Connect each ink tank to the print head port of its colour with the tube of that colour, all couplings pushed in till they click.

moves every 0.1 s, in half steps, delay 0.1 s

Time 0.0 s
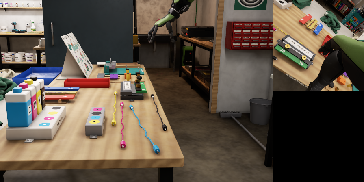C514 R534529641500600500401500490096t515488623i521606624m504606625r487607622e605437614

hold
Rm500498500
Ri498500500m500481499r500489501
Ri496500500m500456485r500458494
Ri495500500m502445462r502437467
Rm502460457r503450448
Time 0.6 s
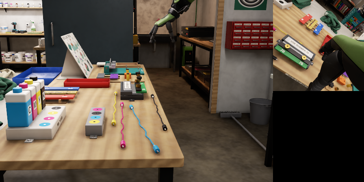C514 R534529641500600500401500490086t515488623i518605624m504572617r487576620e605437614

Ri498500500m502483469r502479458
Rr501496480
Rm500499494r500499493
Rm500500496r500500495
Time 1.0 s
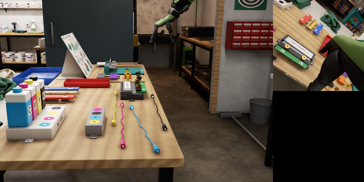C514 R534529641500600500401500490072t515488623i515605624m506544578r490540571e605437614

Rr500501496 B502500504
B506500513
B511500526
R492500496 B516501540
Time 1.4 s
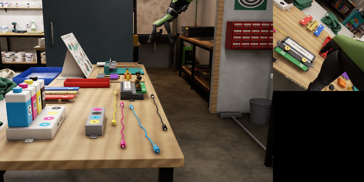C514 R532529640500600500401500489072t515488623i515605624m506544575r490540566e603438613

B522501552
R492500493 B526501562
B530502568
B532502575
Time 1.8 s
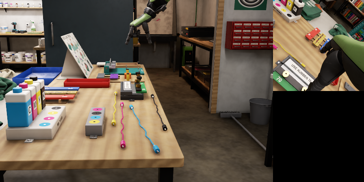C514 R499529616500600500404500472072t515488623i515605624m506544575r490540566e578437603

B533502578
R499498496 B533503578
R500498497 B533503578
B532502573
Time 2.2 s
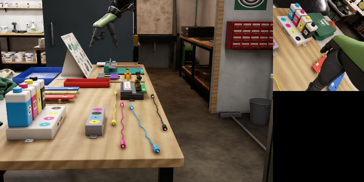C514 R461529574500600500413500451072t515488623i515606624m506544575r490540566e541437581

B529502565
B525502558
B521501549
R505498504 B516501536
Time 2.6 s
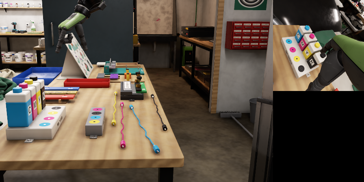C514 R437529534500600500424500436072t515488623i515606624m506544575r490540566e514437554

R504498505 B510501523
B504501511
R503498508
hold
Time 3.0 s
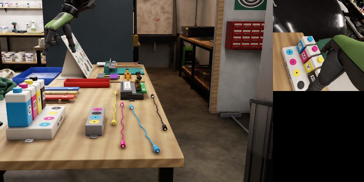C514 R431529521500600500427500431072t515488623i515606624m506544575r490540566e504437543

hold
hold
hold
R504502512484504509500t500507502i500493502 B500500500
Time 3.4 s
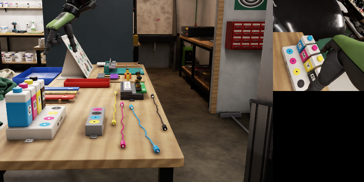C514 R432529523500600500427500431072t515488623i515606624m506544575r490540566e505437544

R511506524468508517500t500512501i500489501
R526522518453510520500t500511501i500488501
R534538499444508519500t500511500i500488500
R544560492440510513500t500510500i500488500
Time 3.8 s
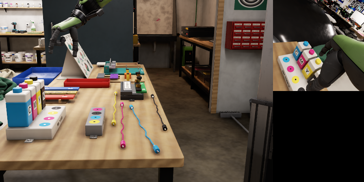C514 R434532525489596476425476439054t515500625i515593625m506544575r490540566e514448554

R554572492442512503500t500511500i500488500
R568584491458512487500t500511500i500488500
R582586489475514474500t500510500i500488500
R590586490488516464500t500510500i500489500
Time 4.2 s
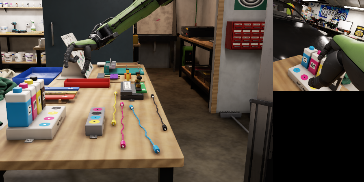C514 R446547522487583445419459457033t515513625i515577626m506544575r490540566e528475557

R593584491496518461500t500509500i500495500
R592584489501524462500t500499500
R589580489502528463500t501512497i501485496m500500498r500500499
R582576489503530470500t500503500i499498500m500500499r500500499
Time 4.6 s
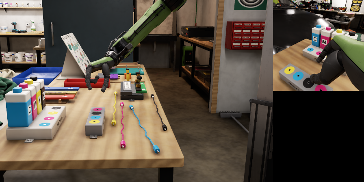C514 R466565519501582443406482472022t515520625i516570625m506544574r490540566e537480560

R570572490502532476500t501514497i501489497
R552562493504530482500t502528490i504477490m500500498r500500497
R538552497505526486500t499498501i499505501m500500501r500500501
R519530498502516493500
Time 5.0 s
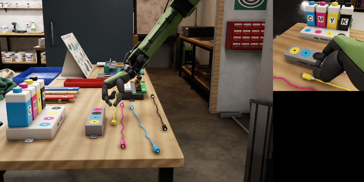C514 R479579518502583444400498494000t516540620i518551620m506544572r490540564e548486561

hold
R500500500i499506501
hold
hold
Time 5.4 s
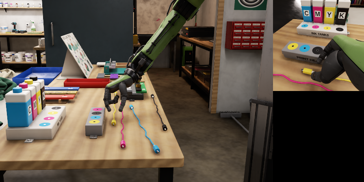C514 R481582518501583445400500499015t515526625i515568625m506544574r490540566e551489561

hold
hold
R500498500
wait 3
R502512489501502504500t501501500i500499500
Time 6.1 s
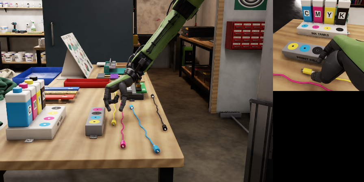C514 R481582518501583445400500498016t515525625i515568625m506544574r490540566e551489561

R504526479502504506500
R505536476500504507500
R504536479503502508500
R502532483505500506500
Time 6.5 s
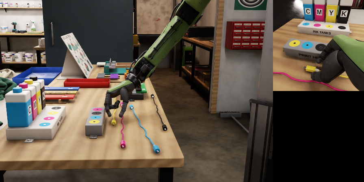C514 R481587514496584445400496500014t515526625i515567625m506544574r490540566e553494557

R502524489505500506500
R501514494
R500508497501500502500
Rt499500500
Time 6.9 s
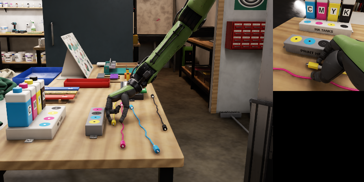C514 R482591513494585448400493500013t516527624i515567625m506544574r490540566e555499553

hold
Rt498499500
Rt498500500i500499500
R495506496t499504500i500495500
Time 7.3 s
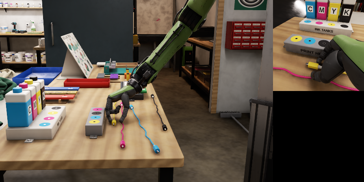C514 R482591513494585448400493499013t516527624i515567625m506544574r490540566e555499553

R492504493
R491504492i500495500
R491504494500502500500t499499500i500495500
Ri500495500
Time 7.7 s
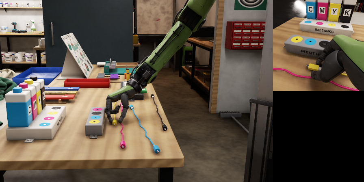C514 R481591512494585448400493500009t516528625i516562626m506544574r490540566e555500553

Ri500494500
Ri501494500
Ri501494500
Ri501494499
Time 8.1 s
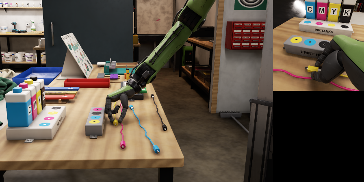C514 R481591512494585448400493500008t516527624i516556626m506543574r490540566e555500553

Rt499501500
Rt500507499i501494498r500500499
Rt500511498i501491497m500500497r500500497
Rt500514497i502488496
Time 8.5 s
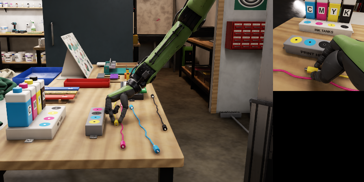C514 R481591512494585448400493500006t516527625i517552626m506543574r490540566e555500553

Rm500500497r500500497
Rt500514496i502488495m500500497r500500497
Rt500515496m500500497
Rt500514497i502490496m500500497r500500497
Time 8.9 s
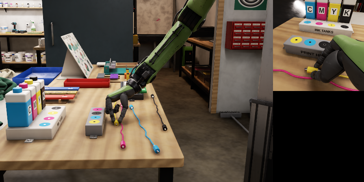C514 R481591512494585448400493500005t516528625i517551625m506543569r490540562e555500553

Rt499510498i501493498m500500497
R499494498500496503500t500510498m500501498r500501498
R496466498499482506500t500511498i501491497m500501500r500501500
R490438497501468512500
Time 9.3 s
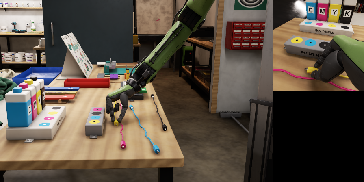C514 R481590512494585447400492498002t515531624i517550625m506544566r490541559e555499553

R480424497509456518500t500507499i501494498m500500501r500500501
R472430496518454524500t500508498i501493497
R464446495522462526500t500509498i501494498
R474474495513478518500t501511497i501494497
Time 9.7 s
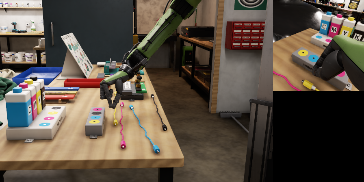C514 R476575511497589454408480467000t515535624i518545624m506544567r490541560e547488560

R490492497t501513496i501493497r500501499
Rt501513496i502490496m500500499
Rt501510497i501491497m500500497r500501498
R510504507495504494500t501507497i501494497m500500498
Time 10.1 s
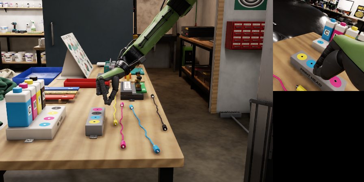C514 R474573511495590457411476461000t515538624i518547624m506544567r490542559e544485561

R530512523487512480500t501503499i500501500m500500502r500499502
R543524538482524469500t500499500i499510502m500499507r500499505
R540540543480538467500t500498500i498514502m500499508r500499506
R524554532484544475500m500500506r500499505
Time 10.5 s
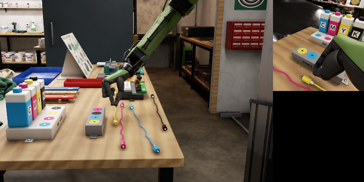C514 R480577516503586449404488474000t515536624i517550625m506543570r490541562e547485562

R508562511490540487500r500499504
R498558494496530495500i500503500
R496542488499520498500r500500501
R498526491502510499500t500500501
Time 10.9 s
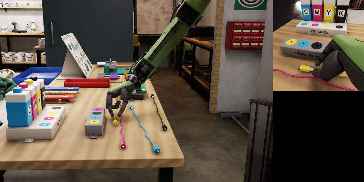C514 R481589518496582443400495501003t515534624i516559626m506544574r490540566e553495557

R500516497
R501510502500502500500t500501500
R500504500500502500500
hold
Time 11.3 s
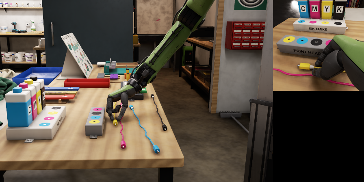C514 R482591518494582443400496504002t516535624i516560626m506544574r490540566e555499554

Ri500499500
Rt499501500
Rt499492500i499507499
Rt498487500i499510499
R503500500t498485500
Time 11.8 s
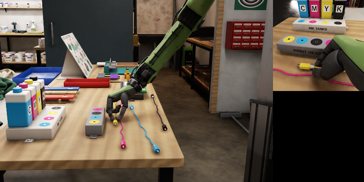C514 R481591517494582444400496504002t516535624i516560626m506544574r490540566e555499553

Rt498487500
Rt498490500
hold
R502502499
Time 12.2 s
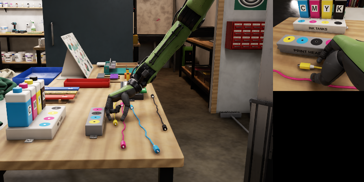C514 R482591517494582444400496504019t515522624i515569625m506544574r490540566e555499554

R502502493t499497501
R503502488t499498501
R502502479t499499502
R501502474
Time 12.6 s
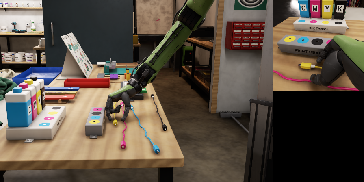C514 R482591517495583444400496504021t514520624i515569625m506544574r490540566e555499554

R500502473t500500501
R502504479t501501500
R499504486t501501500
Rt501501500
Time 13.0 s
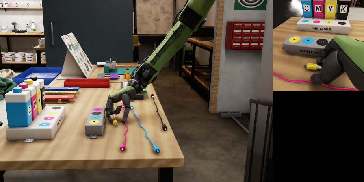C514 R483591513495583444400496504020t514521625i515569625m506544574r490540566e556499553

Rt501501500
Rt501502500
R498502497t501507500i500497501
R496500498500500500500
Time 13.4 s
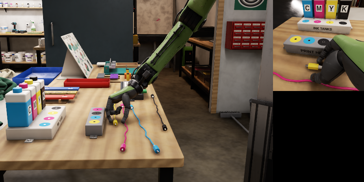C514 R483591512495583444400496504019t515523625i515569625m506544574r490540566e556500553

R496498498500502500500t500507499i500496500
R496498498499504498500t499506500i500493500
hold
R502502499502502499500t499504500i500494500
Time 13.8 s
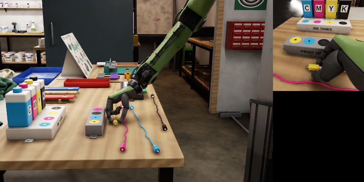C514 R482591512494582444400497505008t515531624i515564626m506544574r490540566e556500553

R502502499502502499500t500505500i501493500
R502504499t501503499i501496499
Rt501507498i502492497m500500499r500500498
Rt501512496i502488495m500500497r500500497
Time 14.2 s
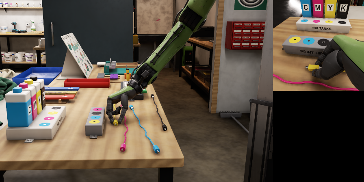C514 R482591512494583444400497507004t515533625i516560627m506544574r490540566e556500553

Rt501513496i502487496r500500497
Ri501488496m500500497r500500497
Rt500512496m500500497r500500497
R500494500500498500500t501514495i502485494m500500497r500500497
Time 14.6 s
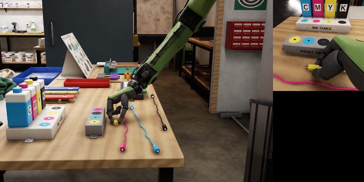C514 R482591512494583444400497507003t516534625i516559626m506544571r490540563e556500553

R500466500499484506500t501519493i503481492m500500497r500500497
R496436501500468510500t502520492i504481492m500500497r500501497
R490426500508456517500t502521492m500500497r500501497
R480430497516452521500i503481492m500500497
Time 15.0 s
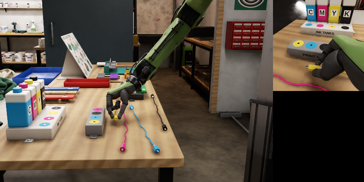C514 R482585512498583444400494496002t515534624i516558625m506544567r490541559e553495557

R465444496523456528500
R451456494528460534500t503520493m500501498r500501499
R444468495530466537500
R439474495533472540500
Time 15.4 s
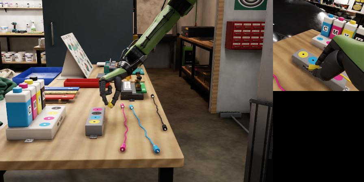C514 R475573512497590457410479463002t515534624i516558625m506544564r490542557e544484561

R438480497534474542500
R435484496535476544500
R435486496535480544500
R435488496537482542500
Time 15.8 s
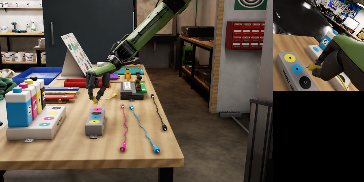C514 R461569512476594477428466439003t515534624i516558625m506545564r490542556e539484559

R435488496538482544500
R435488496538482544500
R435490496540484543500
R433494497541488542500
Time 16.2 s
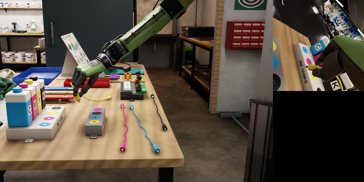C514 R446566512449586496448466422003t515534624i516558625m506545564r490542556e537489554

R433500497543490540500
R436506498542492539500
R443522497537496532500
R456536498529500526500
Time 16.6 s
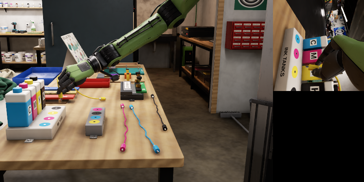C514 R432565512427566514463478410003t515534624i516558625m506545564r490542556e534497544

R475548496518506514500
R490548497508508504500
R500530497
hold
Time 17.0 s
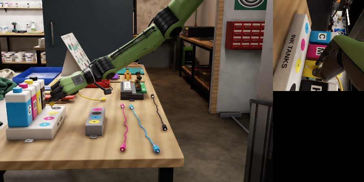C514 R425573512420555524463486408003t515534624i516558625m506545564r490542556e530505529

R501500502
hold
hold
hold
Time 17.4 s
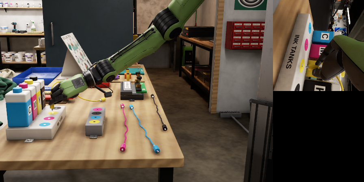C514 R426575512420555525462487408003t515534624i516558625m506545564r490542556e529506527

hold
R502504499t503524491i504478491m500500499r500501499
R503510498503500500500t504528488i505474488
R505512496
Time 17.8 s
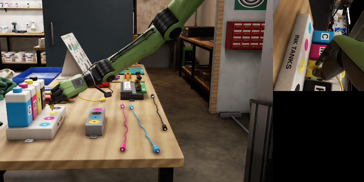C514 R426575512420555525462487408002t515534624i516558625m506545563r490543556e529506527

R502508496i504473487
R500506500500502500500
R500506500
R500506503496502501500
